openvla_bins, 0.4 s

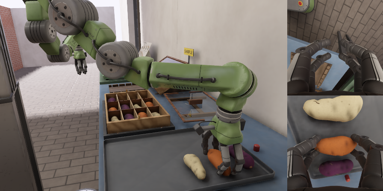R 221 190 588, 1 89 45, -20 -44 87, 63, tips 18 -37 147, 18 42 147, -18 42 147, -18 -46 147. L -433 -164 1395, 4 95 31, -55 -23 80, 19, tips 19 17 146, 18 -17 146, -18 -17 146, -18 16 147. Base. Camera 398, -4 -95 -31

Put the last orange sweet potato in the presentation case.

128 127 127 128 128 128 88 128 130 128 128 125 127 128 124 127 128 132 128 128 128 128 128 128 128 38 128 128 128 128 128 128 128 128 128 128 128 128 128 128 128
